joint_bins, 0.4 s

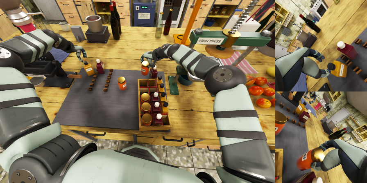R joints 106 -1 53 51 17 -24 -63, 662 83 159, 10 14 -99, 58 80 17, 45, tips 13 11 105, 21 68 105, 6 68 105, -9 35 47. L joints 129 48 20 62 28 -23 -54, 611 512 170, 0 0 -100, -99 -15 0, 35, tips 12 -15 105, 20 -63 106, 6 -63 106, -8 -34 55. Torso joints 720. Base. Head 13 56. Camera 127 18 621, 55 12 -83, 22 -98 0

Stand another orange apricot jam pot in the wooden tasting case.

151 141 142 158 145 133 131 96 128 128 128 128 128 128 128 128 128 128 128 128 128 128 128 128 128 128 128 113 128 128 128 128 128 128 128 128 128 128 128 128 127 128 128 128 128 128
